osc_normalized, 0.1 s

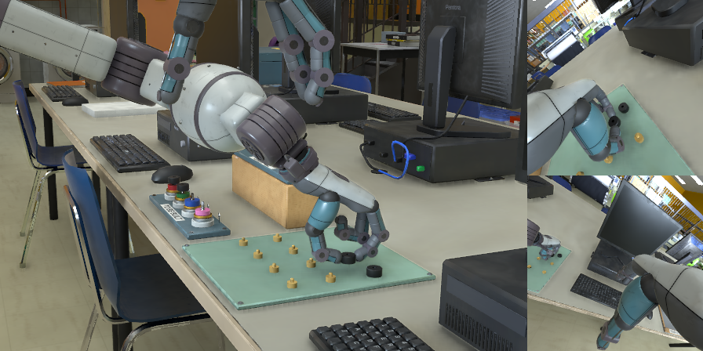R 585 -420 342, 0 0 -100, 100 0 0, 119, tips 21 -14 152, 30 130 154, 6 130 155. L 819 -71 16, 4 0 -100, -99 -11 -4, 9, tips 25 -36 133, 27 -77 136, 9 -54 81. Base. Camera 459 -1159 428, 19 95 -23, 98 -20 1

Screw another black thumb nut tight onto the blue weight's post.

[0.000, 0.000, 0.000, 0.000, 0.000, 0.000, -1.00, 0.000, 0.000, 0.000, 0.000, 0.000, 0.000, 0.000, 0.000, 0.000, 0.000, 0.000, 0.000, 0.000, 0.000, 0.000, 1.00, 0.000, 0.000, 0.000, 0.000, 0.000, 0.000, 0.000, 0.000, 0.000, 0.000, 0.000, 0.000]
